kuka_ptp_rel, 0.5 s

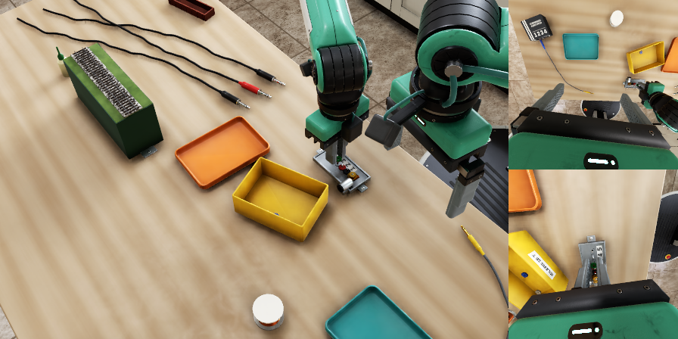R joints 80 19 -93 86 -99 83 -34, 608 -29 34, -1 1 -100, -98 -21 0, 13. L joints 109 37 -96 81 104 -98 44, 667 233 308, 0 0 -100, 0 -100 0, 110. Torso joints 598. Camera 1021 541 886, -25 -57 -79, -88 47 -7

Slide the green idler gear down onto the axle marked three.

R: PTP_REL {A1 -0.33, A2 -0.04, A3 -0.19, A4 -0.20, A5 -0.27, A6 -0.33, A7 -0.09}
R: GRIP(8.6)
